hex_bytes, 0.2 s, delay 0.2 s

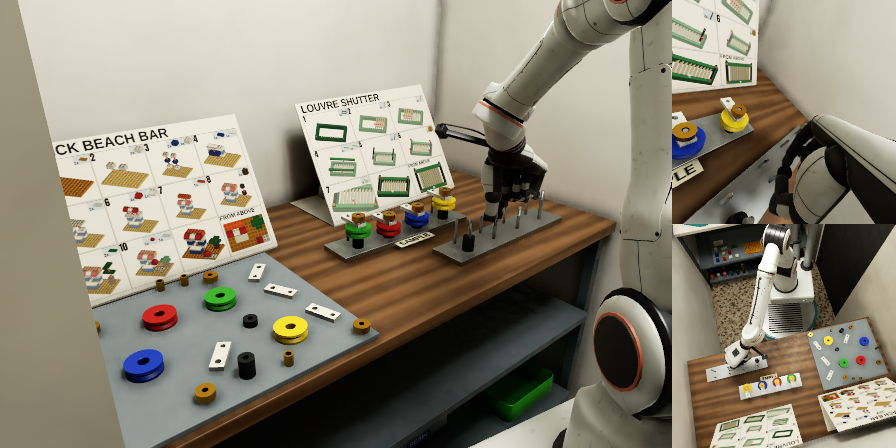R 337 446 1015, 0 100 2, 54 -1 84, 7, tips 25 46 155, 25 85 156, 9 63 90, -14 60 80, -31 59 73. Base. Camera 1330, 0 41 91, 100 1 0

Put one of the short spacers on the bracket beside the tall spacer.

7FE800818800800800FFF800800800800800800800800800800800800800800800800800800
